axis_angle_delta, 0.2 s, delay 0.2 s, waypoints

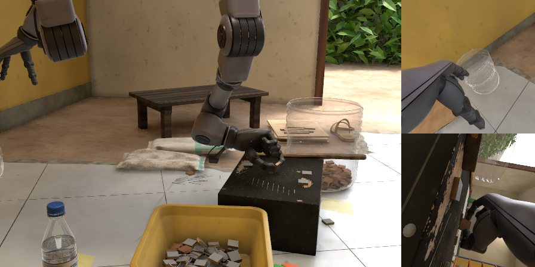R 28 -378 160, -79 -42 -45, 41 -90 13, 11, tips 16 28 109, 22 62 110, 5 45 62, -12 43 56, -28 40 51. L 435 304 365, 10 3 -100, -49 -87 -7, 96, tips 15 12 123, 26 -105 124, 5 -106 125, -16 -106 122, -40 -102 103. Base. Camera -1042 150 559, 93 -27 -26, -28 -96 0

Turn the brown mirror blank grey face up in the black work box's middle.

right position: 0.1 0.0 -0.2; rotation: -0.46 0.89 0.02 10.3; gripper: 0.0; thumb: 0.1 0.6 -0.2; index: 0.0 -0.5 -0.3; middle: 0.0 0.0 0.0; ring: 0.0 0.0 0.0; little: 0.1 -0.1 0.1
left position: 0.0 0.0 0.0; rotation: -1.00 0.08 0.02 0.1
base: 0.0 0.0 0.0
